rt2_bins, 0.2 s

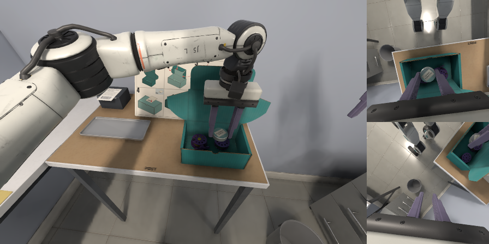R 465 -358 236, 0 0 -100, 83 55 0, 30. L 477 -49 119, 0 0 -100, -6 100 0, 48. Head 10 41. Camera 153 14 437, 74 13 -66, 17 -99 0

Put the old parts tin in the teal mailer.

0 128 128 128 128 128 128 196 127 128 113 128 128 128 172 128 128
